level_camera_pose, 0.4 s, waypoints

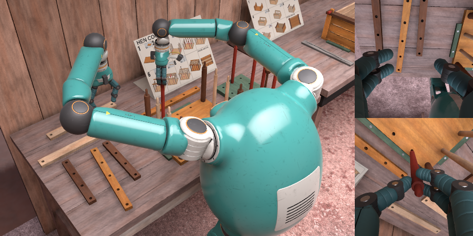R -70 934 1316, -2 100 -4, -9 -4 -99, 4, tips 0 -10 144, 12 11 146, -12 11 146. L -267 855 1075, -1 100 0, 79 1 62, 56, tips 0 37 146, 12 -36 147, -12 -36 147. Base. Camera 1179, -1 65 76, 100 1 0
R483733579498600496491496401004t500500500i500500500m500500500 L433714519499600500579501562056t500500500i500500500m500500500 B500500500

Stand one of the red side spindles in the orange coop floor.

R483736579498600496491496401000t500512494i500490496m500490496 L433714519499600499579501562055
